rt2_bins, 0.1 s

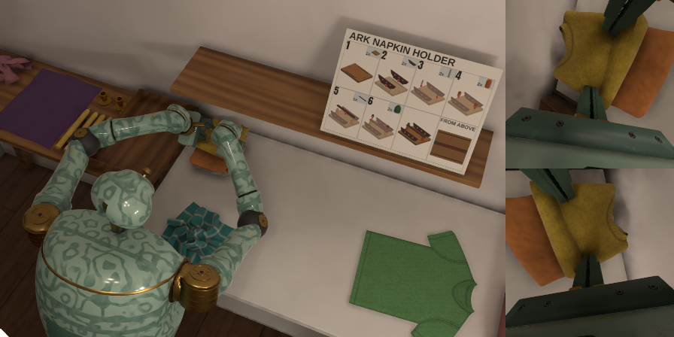R 738 -61 72, 50 15 -85, 87 -7 50, 3. L 735 49 73, 50 -16 -85, -86 -10 -49, 3. Base. Camera -480 -658 1648, 57 24 -78, 40 -92 1

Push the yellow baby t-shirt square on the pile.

0 128 128 124 128 130 129 240 128 128 124 128 130 128 240 128 128 128
